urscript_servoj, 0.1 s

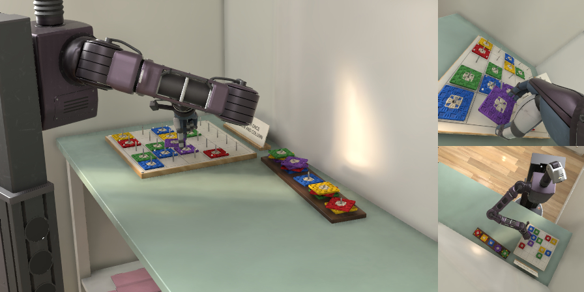R joints 66 44 -89 125 42 -58 44, 416 -23 79, 0 0 -100, 70 72 0, 55, tips 12 6 104, 21 73 105, 5 74 105, -8 35 50, -18 34 45. Torso joints 669. Base. Camera -774 -1384 717, 66 67 -34, 71 -70 -1
servoj([1.1518, 0.7601, -1.5520, 2.1782, 0.7407, -1.0166, 0.7594])
rq_move(82)
set_thumb([0.012, 0.006, 0.104])
set_index([0.021, 0.073, 0.105])
set_middle([0.005, 0.074, 0.105])
set_ring([-0.008, 0.035, 0.050])
set_little([-0.018, 0.034, 0.045])
set_torso([0.669])
set_base([0.000, 0.000, 0.0000])

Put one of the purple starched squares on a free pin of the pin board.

servoj([1.1851, 0.5927, -1.5832, 2.1013, 0.7819, -1.0108, 0.7006])
rq_move(129)
set_thumb([0.013, 0.013, 0.104])
set_index([0.021, 0.070, 0.105])
set_middle([0.005, 0.070, 0.105])
set_base([0.000, 0.000, -0.0001])
